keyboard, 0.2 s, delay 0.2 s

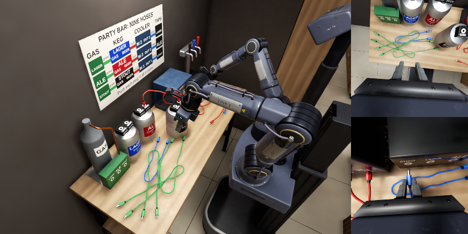R 197 909 1284, -38 90 22, 50 0 87, 14. L 25 610 604, -23 97 12, 48 0 88, 31. Base. Camera 1759, 0 68 73, 100 -1 0

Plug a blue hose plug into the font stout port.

R> a5 w3 x14
